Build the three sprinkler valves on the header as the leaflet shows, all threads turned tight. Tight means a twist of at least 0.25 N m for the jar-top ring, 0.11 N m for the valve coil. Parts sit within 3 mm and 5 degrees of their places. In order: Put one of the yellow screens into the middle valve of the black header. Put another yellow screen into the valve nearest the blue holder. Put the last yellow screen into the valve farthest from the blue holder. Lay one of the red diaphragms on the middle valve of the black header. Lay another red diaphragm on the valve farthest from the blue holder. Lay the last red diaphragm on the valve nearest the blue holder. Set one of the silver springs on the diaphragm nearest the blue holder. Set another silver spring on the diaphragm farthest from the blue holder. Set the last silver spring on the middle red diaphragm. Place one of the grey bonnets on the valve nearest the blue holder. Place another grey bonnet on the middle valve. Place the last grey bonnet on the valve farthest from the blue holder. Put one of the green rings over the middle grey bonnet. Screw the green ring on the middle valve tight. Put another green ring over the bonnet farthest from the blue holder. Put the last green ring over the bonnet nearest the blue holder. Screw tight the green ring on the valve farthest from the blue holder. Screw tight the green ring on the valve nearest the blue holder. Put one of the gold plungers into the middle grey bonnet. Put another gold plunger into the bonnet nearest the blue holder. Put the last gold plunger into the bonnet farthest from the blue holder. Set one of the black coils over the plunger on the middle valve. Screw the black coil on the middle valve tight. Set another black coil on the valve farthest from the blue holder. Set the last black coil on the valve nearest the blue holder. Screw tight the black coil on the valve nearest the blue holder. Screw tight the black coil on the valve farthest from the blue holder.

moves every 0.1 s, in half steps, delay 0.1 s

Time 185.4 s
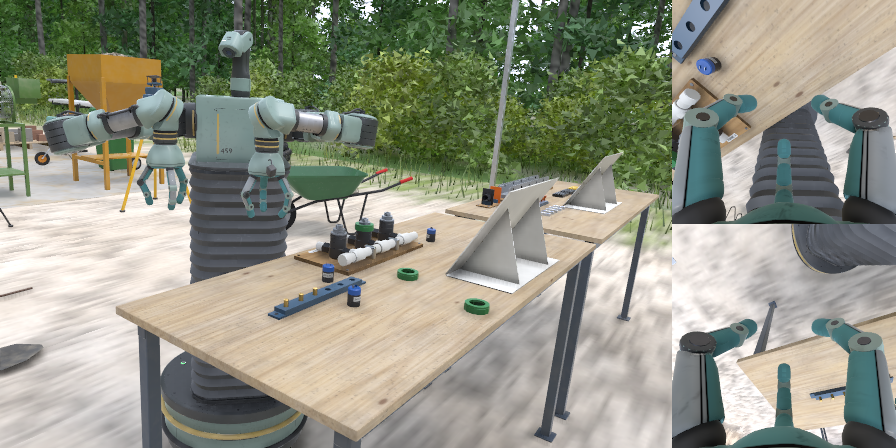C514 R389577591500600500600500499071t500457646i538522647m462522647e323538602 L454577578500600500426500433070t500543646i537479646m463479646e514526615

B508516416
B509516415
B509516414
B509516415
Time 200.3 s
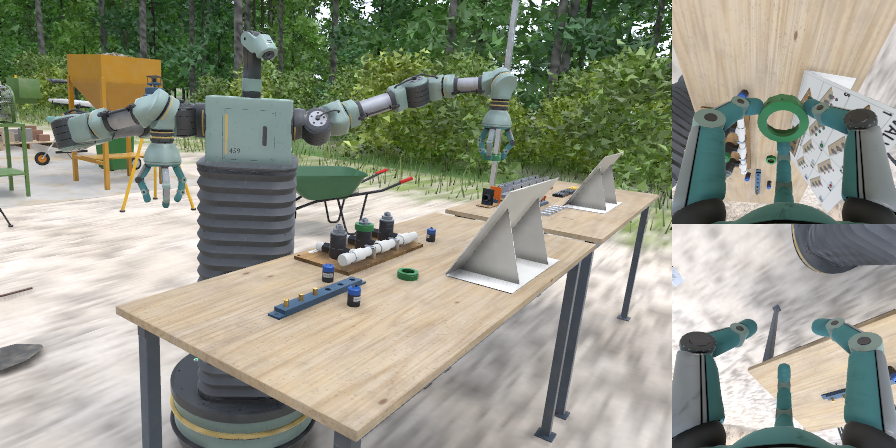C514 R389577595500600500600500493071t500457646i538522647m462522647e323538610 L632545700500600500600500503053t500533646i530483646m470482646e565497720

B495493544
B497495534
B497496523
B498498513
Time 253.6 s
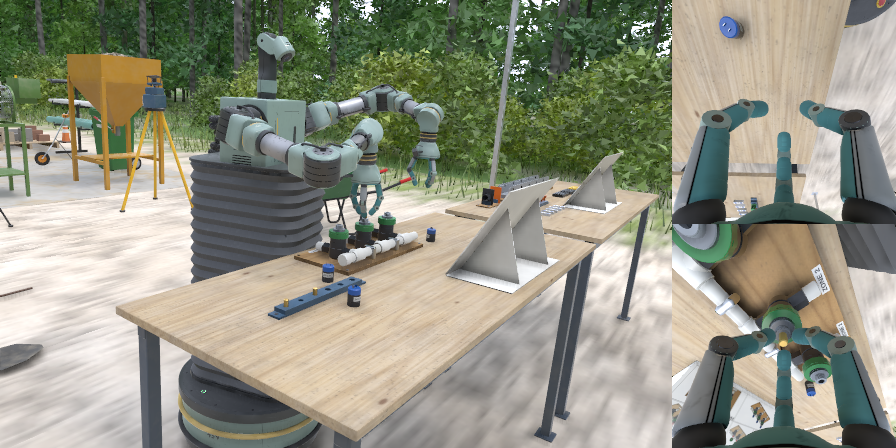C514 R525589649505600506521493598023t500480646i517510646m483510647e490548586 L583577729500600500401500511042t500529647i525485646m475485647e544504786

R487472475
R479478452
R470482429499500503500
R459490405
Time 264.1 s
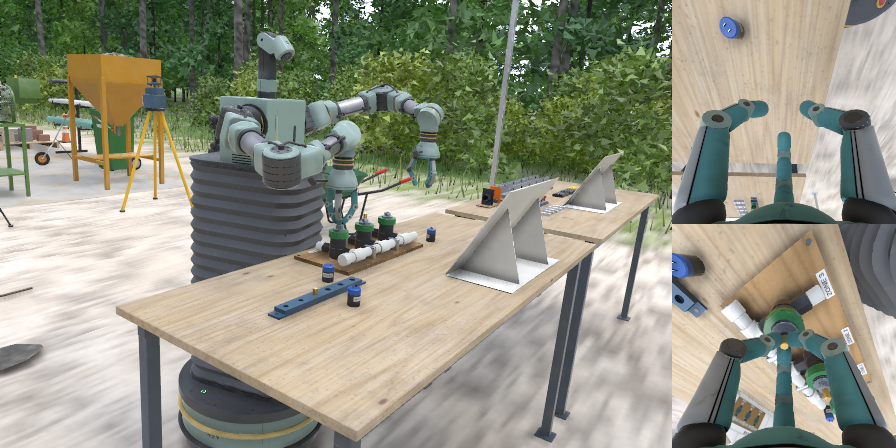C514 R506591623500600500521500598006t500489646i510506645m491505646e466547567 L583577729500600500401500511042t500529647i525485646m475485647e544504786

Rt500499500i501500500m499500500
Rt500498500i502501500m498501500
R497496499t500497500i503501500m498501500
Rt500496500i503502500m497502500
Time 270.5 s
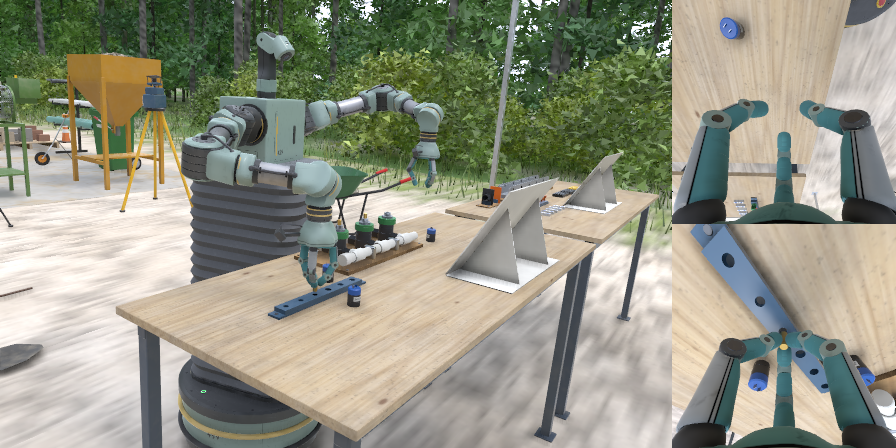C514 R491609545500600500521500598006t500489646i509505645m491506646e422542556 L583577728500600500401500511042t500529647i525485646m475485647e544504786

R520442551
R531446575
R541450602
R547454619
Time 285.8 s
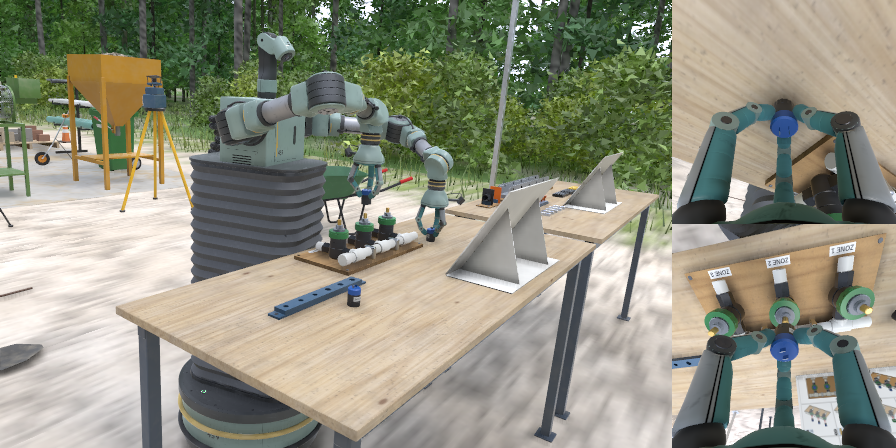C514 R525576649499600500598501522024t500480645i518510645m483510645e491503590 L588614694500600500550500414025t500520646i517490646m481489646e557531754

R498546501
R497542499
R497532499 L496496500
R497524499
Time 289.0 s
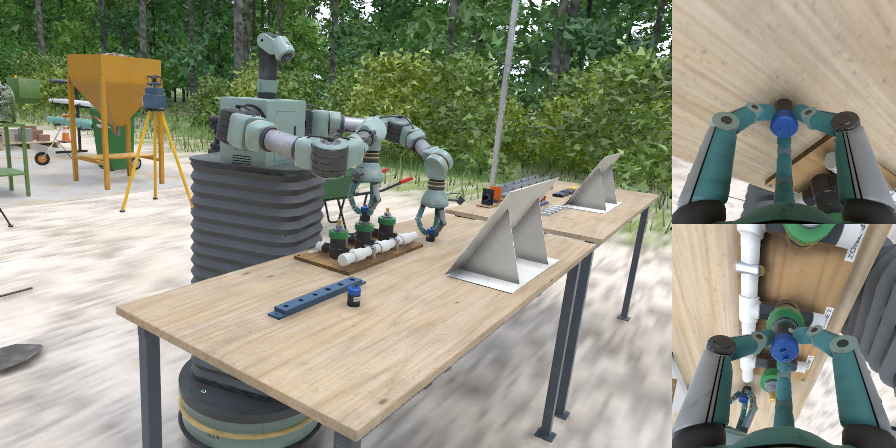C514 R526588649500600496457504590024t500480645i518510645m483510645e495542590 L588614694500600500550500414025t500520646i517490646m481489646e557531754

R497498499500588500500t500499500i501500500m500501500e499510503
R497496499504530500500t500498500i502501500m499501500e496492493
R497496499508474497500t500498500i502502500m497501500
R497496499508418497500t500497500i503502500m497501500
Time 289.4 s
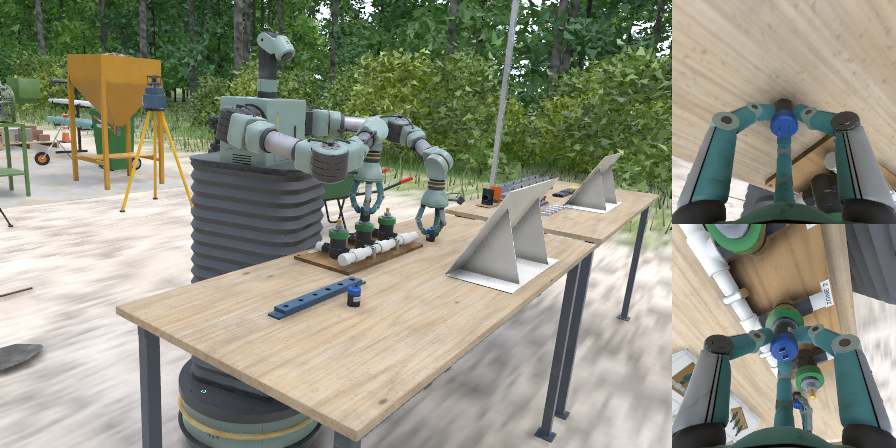C514 R526588649499600497500503600029t500477646i521510646m481511646e495545590 L588614694500600500550500414025t500520646i517490646m481489646e557531754

R496496500504384500500t500494500i504503500m495503500
R496496500502364499500t500495501i503503501m495503501
R497498502500358500500i502502501
R498498501500356500500
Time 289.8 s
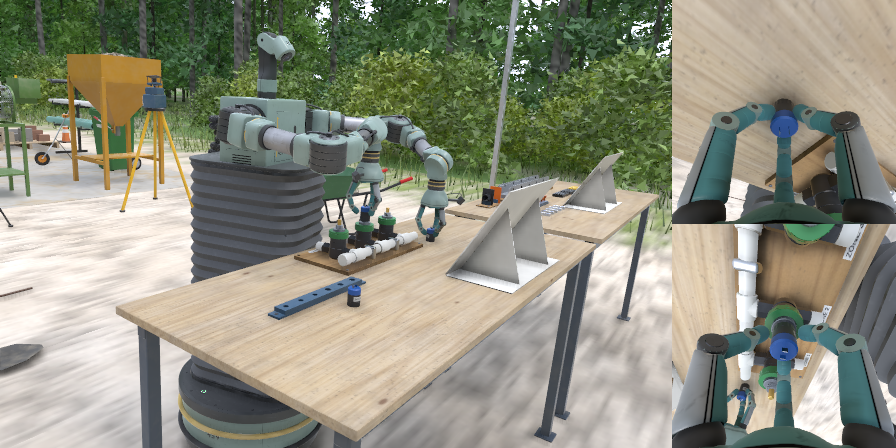C514 R526588649500600500437500578040t500472646i524514646m476514646e494540588 L588614694500600500550500414025t500520646i517490646m481489646e557531754

R498498501500356500500t500499500i501501500
R497496499500356500500
R497496499500356500500
R496496500500356500500
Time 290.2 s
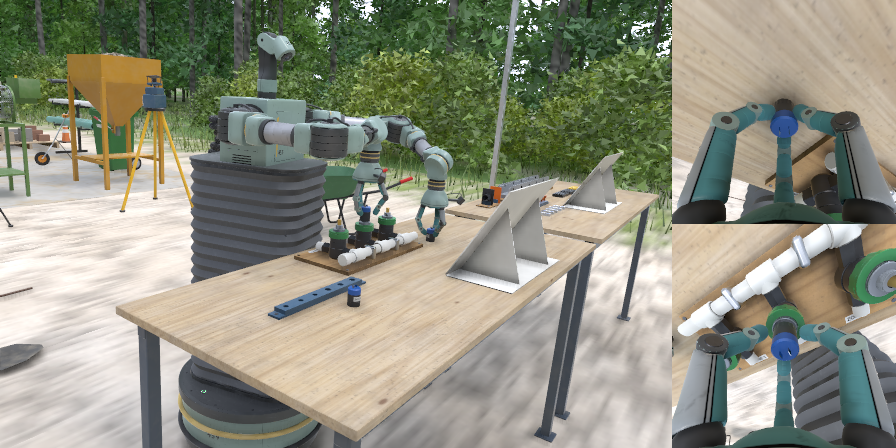C514 R526588649500600500400500503042t500471646i525514646m475514647e494531587 L588614694500600500550500414025t500520646i517490646m481489646e557531754

R496498500500356500500
R496498500502356499500e498470501
R497498499500356500500
R497498499500356500500
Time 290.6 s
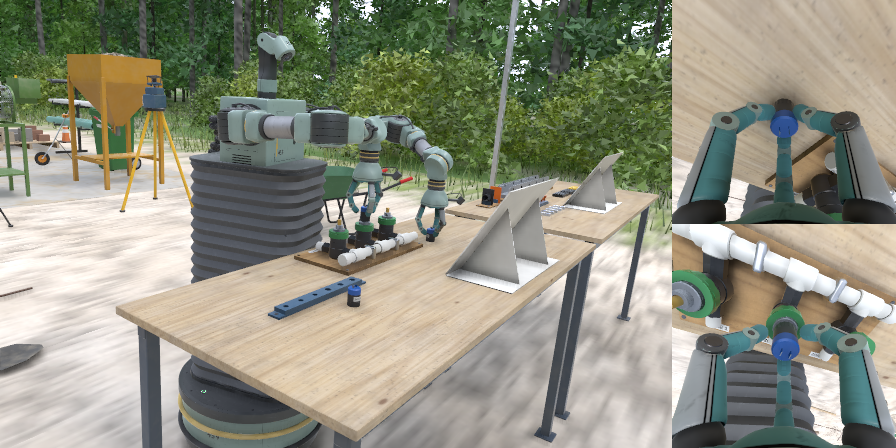C514 R526588649500600500433500425042t500471646i525515646m475514647e494524587 L588614694500600500550500414025t500520646i517490646m481489646e557531754

R497496499500356500500
R497498499500356500500
R496498500500356500500
R497498499500356500500
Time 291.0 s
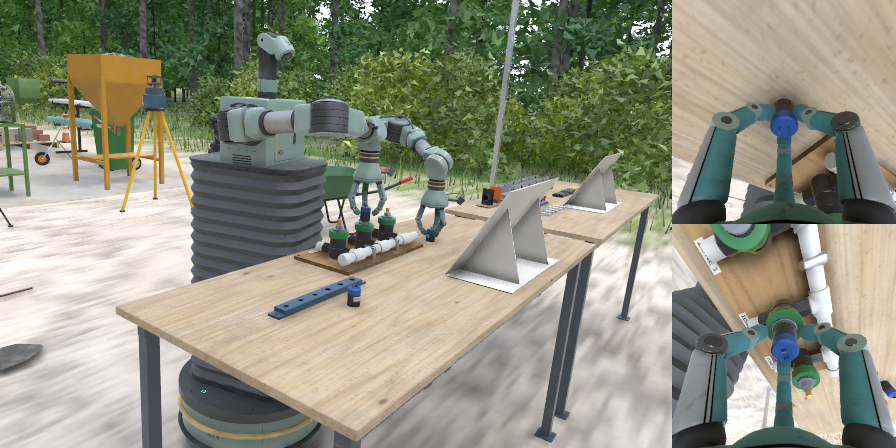C514 R526588649500600500514500401042t500471646i525515646m475514647e493518588 L588614694500600500550500414025t500520646i517490646m481489646e557531754

R497496499500356500500
R497496499500356500500e500478507
R497496499500358500500t500504500i497498500m503498500
R496498498500368500500t500510500i492495500m504498500
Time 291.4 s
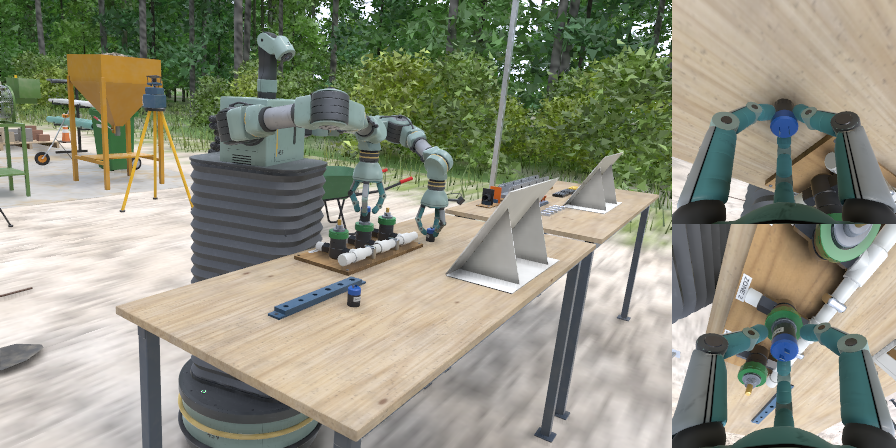C514 R526588649500600500584500446042t500471646i525515646m475514647e493512589 L588614694500600500550500414025t500520646i517490646m481489646e557531754

R499498498500384500500t500504500i496498500m504498500 L497496499
R497498499500422500500t500505500i496498500m504498500
R497498499500460500500i497498500m504498500
Rt500503499i496498499m504498499
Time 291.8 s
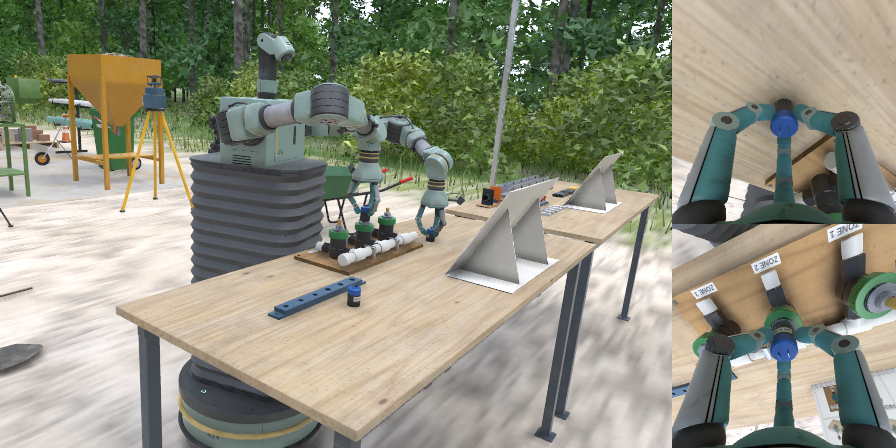C514 R526588649500600500600500506030t500478647i520511646m480512647e493509590 L588614694500600500550500414025t500520646i517490646m481489646e557531754

Rt500511495i486492493m514492493
Rt500518491i477487486m523487486
R497498499500508500500i478487487
R497496499500540500500t500516492i480488488m520488488
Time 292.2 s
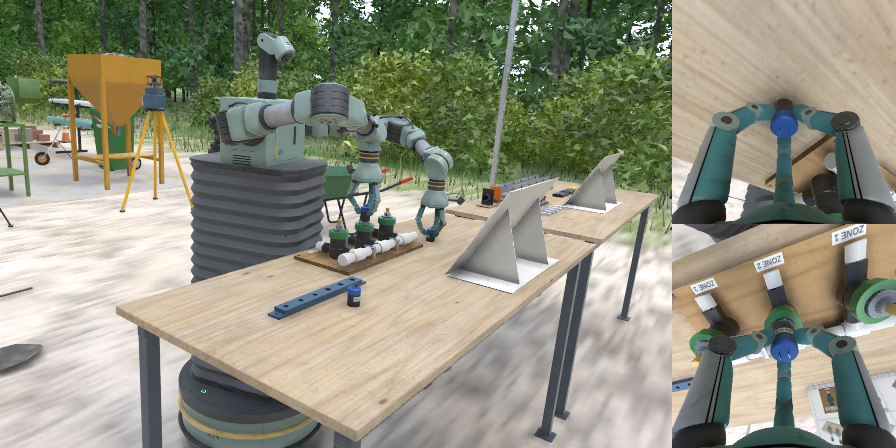C514 R526588649500600500600500509025t500480646i517510646m482511646e493508590 L588614694500600500550500414025t500520646i517490646m481489646e557531754

R497496499500578500500t500515493
R497496499500614500500m519487489
R498494501500634500500i480490489m518487489
R497494499500644500500t500510496i486494493m511490493
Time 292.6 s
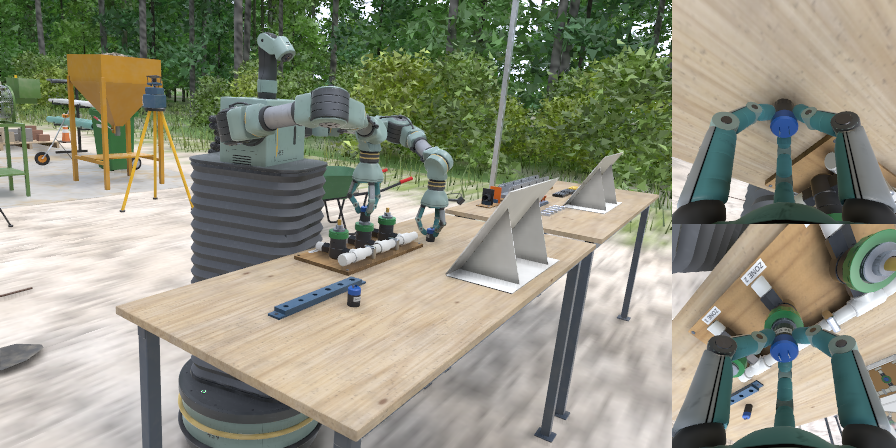C514 R526589649500600500592500462024t500480645i518509646m483512646e493510590 L588614694500600500550500414025t500520646i517490646m481489646e557531754

R496494500499648498500t500511495i484493492m513489492
R496496500499648498500t500514493i482492490m516488490e502538492
R497496502499648498500t500515493i480491489m518487489
R497496502500648500500m518486489
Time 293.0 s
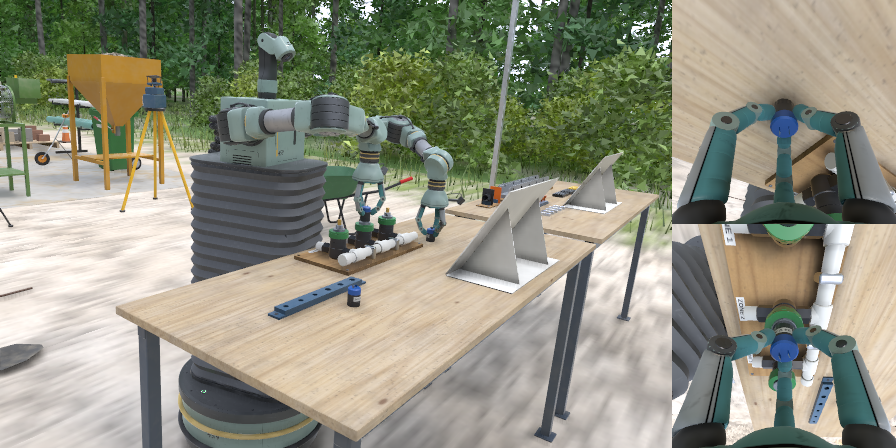C514 R526589649500600500529500404024t500480645i518509646m483511646e493515588 L588614694500600500550500414025t500520646i517490646m481489646e557531754

R496496500500650500500t500515493i479490489
R496494500500650500500
R496494500500650500500
R497496502500648500500
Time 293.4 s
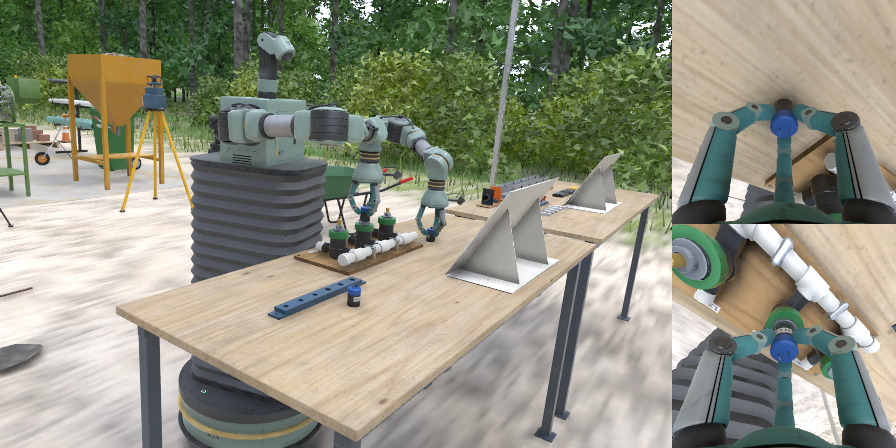C514 R526589649500600500444500417024t500480645i517509646m483511646e493522587 L588614694500600500550500414025t500520646i517490646m481489646e557531754

R497496502500648500500i480491489m517486489
R497496502500648500500 Lt499489495i491507495
R497494502500648500500e502548503
R497494502500648500500
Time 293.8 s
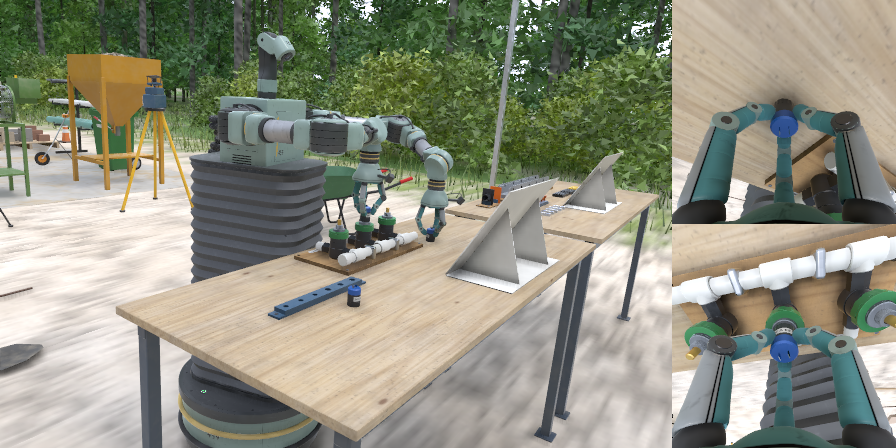C514 R526589649500600500400500492024t500480645i517509646m482511646e493528587 L588614694500600500550500414025t500520646i518490646m481489646e557531754

R497494502500648500500
R497496502500648500500t500514493i481491489m516486489
R497496502500648500500
R498496501500648500500
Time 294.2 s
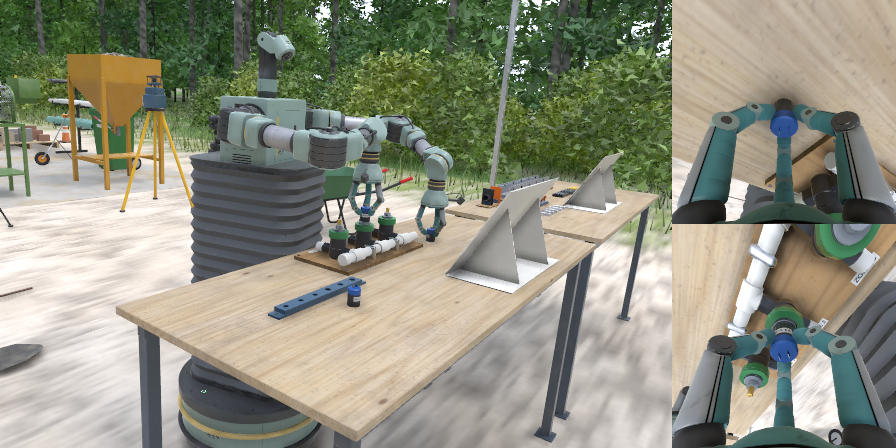C514 R526589649500600500431500573024t500480645i517509646m482511646e493537587 L588614694500600500550500414025t500520646i518490646m481489646e557531754

R498494501500644500500t500511495i485493492m513489492
R498494501500624500500t500504499i495498498m505496498
R498494501502590499500t500499500i501500500m500501500e500518504
R498496501502530499500t500498500i502501500m498501500
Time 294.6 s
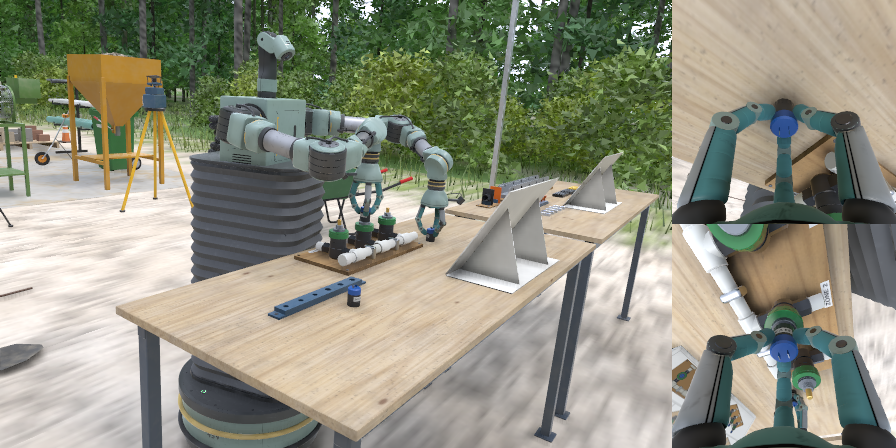C514 R526589649500600499506501600026t500479646i518510646m482511646e493544589 L588614694500600500550500414025t500520646i518490646m481489646e557531754

R498496501500474500500t500497500i502502500m497501500
R498496501500418500500t500497500i502502500m496501500
R498498501500382500500t500494500i505503500m496502500
R497498499500364500500m496502500
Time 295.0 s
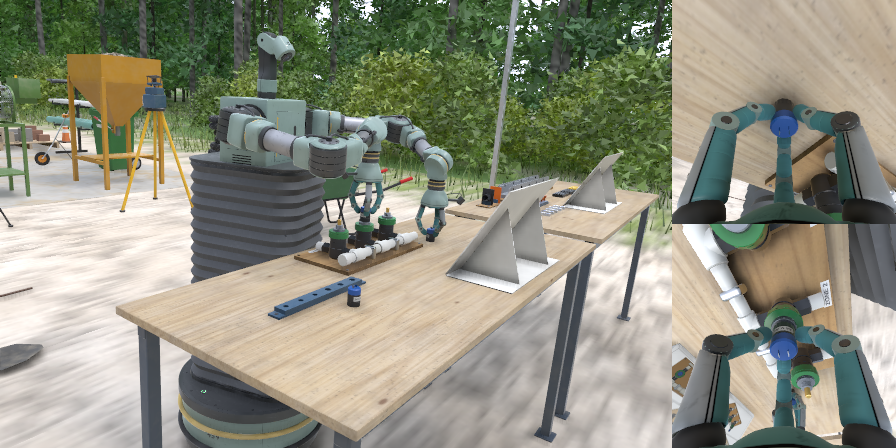C514 R526588649500600500488500599034t500475646i521512646m478513646e494542588 L588614694500600500550500414025t500520646i518490646m481489646e557531754

R497498499500358500500i503502500
R497498499500356500500
R498498501500356500500i501501500
R498498501500356500500
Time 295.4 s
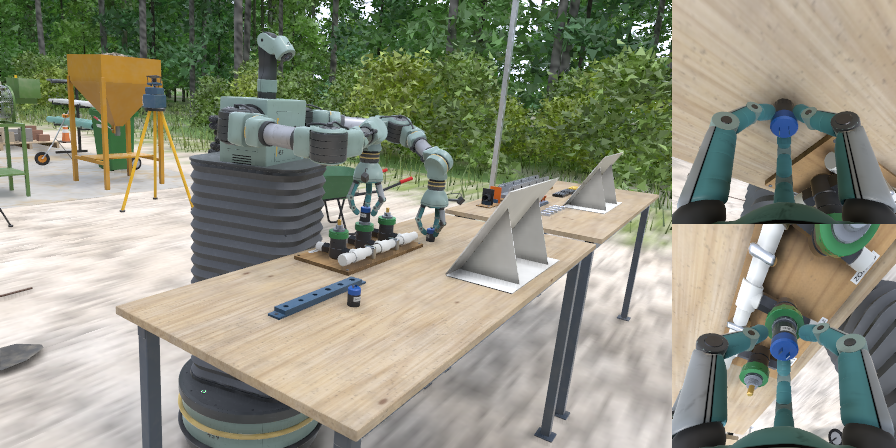C514 R526589649500600500417500556042t500471646i525514646m475514646e494534587 L588614694500600500550500414025t500520646i518490646m481489646e557531754

R496496500500356500500
R496496500500356500500
R496498500500356500500
R497498499500356500500e500468504
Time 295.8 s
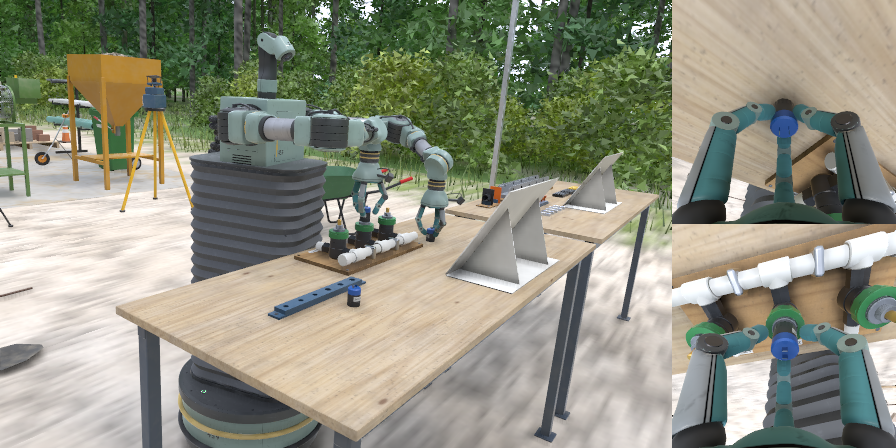C514 R526588649500600500404500473042t500471646i525514646m475514646e494526587 L588614694500600500550500414025t500520646i518490646m481489646e557531754

R497498499500356500500
R497496499500356500500
R496496500500356500500
R496498500500354500500
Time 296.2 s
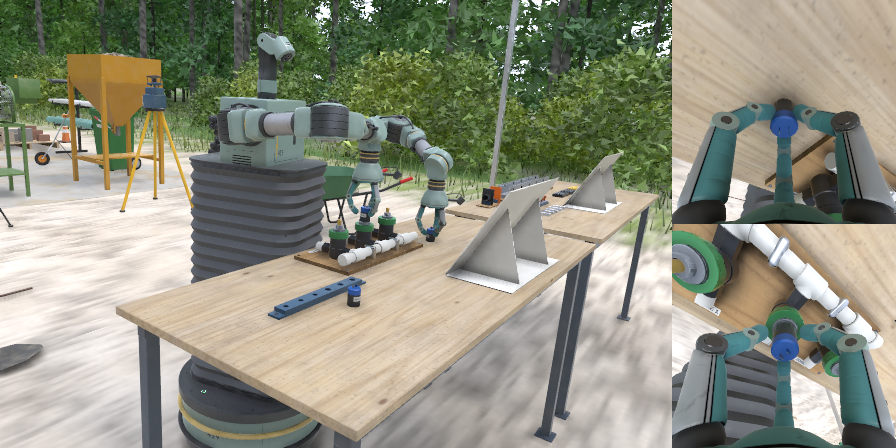C514 R526588649500600500458500409042t500471646i525514646m475514646e493520588 L588614694500600500550500414025t500520646i518490646m481489646e557532754

R497498499500354500500
R497498499500356500500
R497496499500356500500
R497498499501356502500
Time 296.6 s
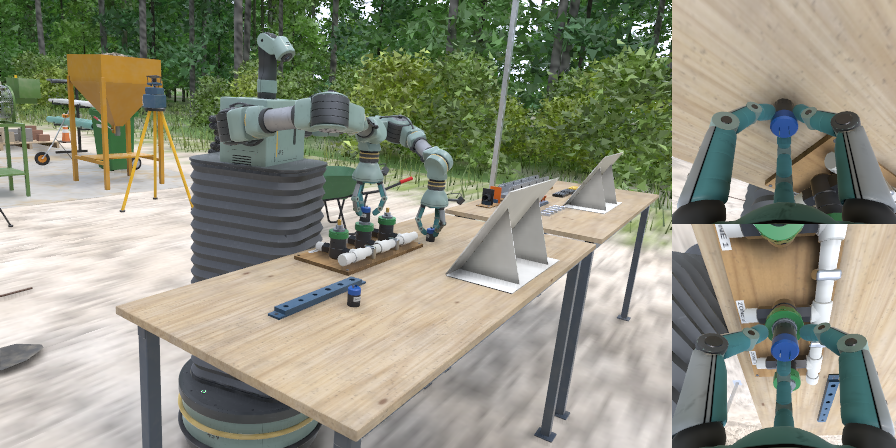C514 R526589649500600500543500410042t500471646i525514646m475514646e493514589 L588614694500600500550500414025t500520646i518490646m481489646e557531754

R497498499500358500500t500503500i497498500m503498500
R499498498500366500500t500509500i492495500m504498500
R497498499500382500500t500504500i496498500
R497498499500422500500t500504500i496498500m504498500
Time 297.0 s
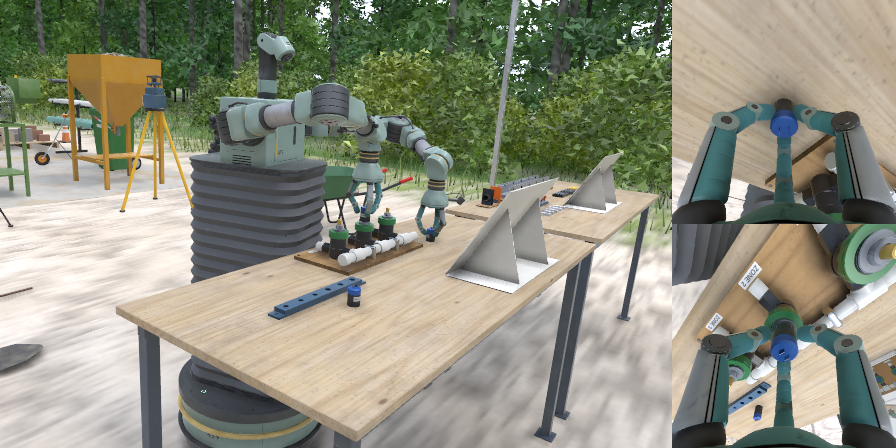C514 R526589649500600500596500471033t500477646i521512646m478513646e493509590 L588614694500600500550500414025t500520646i518490646m481489646e557532754

R497496499500460500500t500503500i497498500m504498500
Rm504498500
Rt500503499i495497498m505497498
R497498499t500512494i484491491m516491491
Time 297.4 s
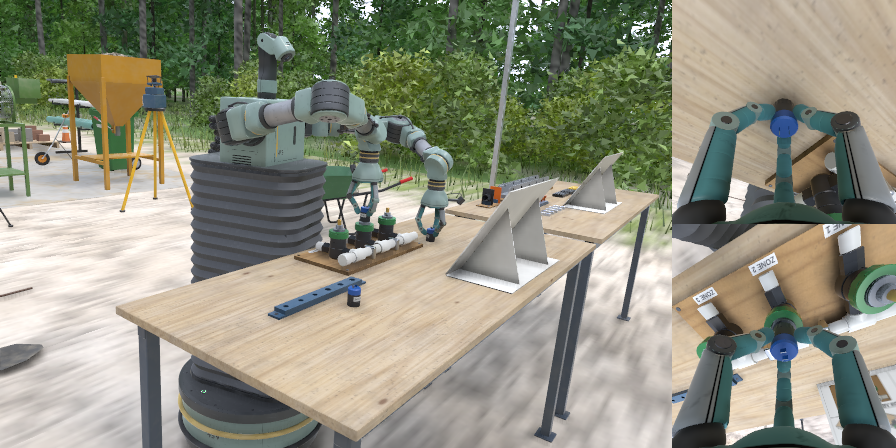C514 R526588649500600500600500497028t500478647i519511647m480511647e493507591 L588614694500600500550500414025t500520646i518490646m481489646e557532754

R497498499500508500500t500518490i476487485m523487485
R497498499500540500500t500516492i479488487m521488488
R497496499500578500500t500516492i478487487m521488488e501524490
R497494499500614500500t500518491i476486485m522486486
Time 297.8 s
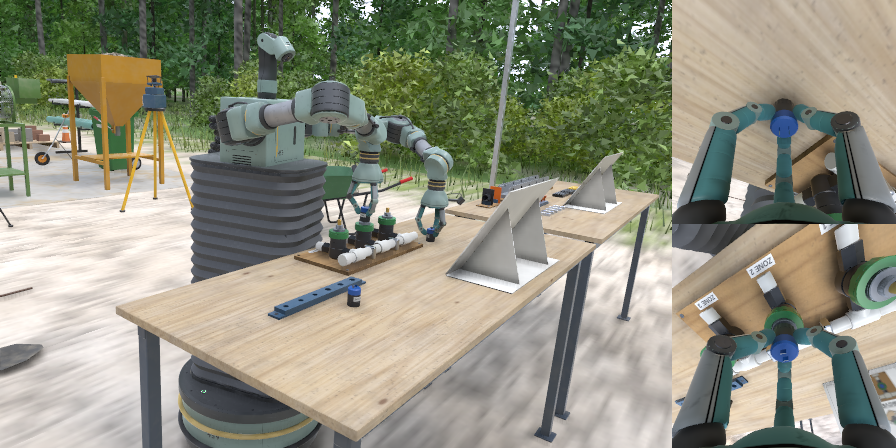C514 R526589649500600500599500484024t500480645i518510646m483511645e493507591 L588614694500600500550500414025t500520646i518490646m481489646e557532754

R498494501502634499500m522485486
R497496502499644498500
R497494502499648498500
R496494500499650498500
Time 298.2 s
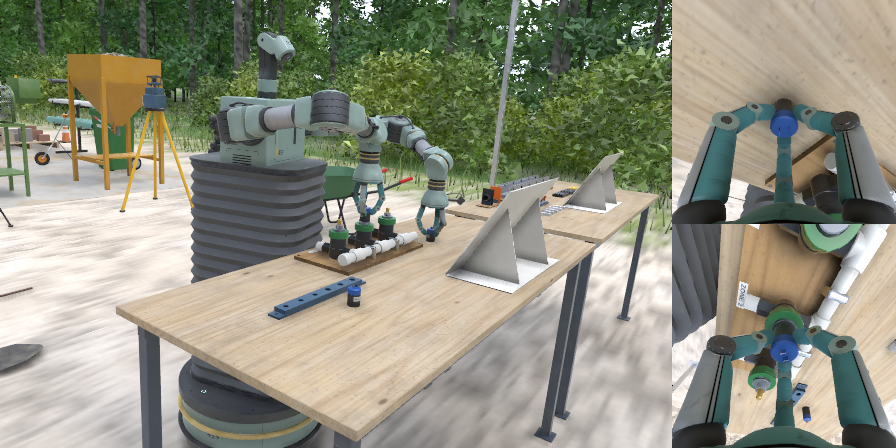C514 R526589649500600500558500419024t500480645i517510645m483511645e493513589 L588614694500600500550500414025t500520646i518490646m481489646e557531754

R496494500500650500500
R497496502500648500500
R497494502500648500500
R497494502499648498500
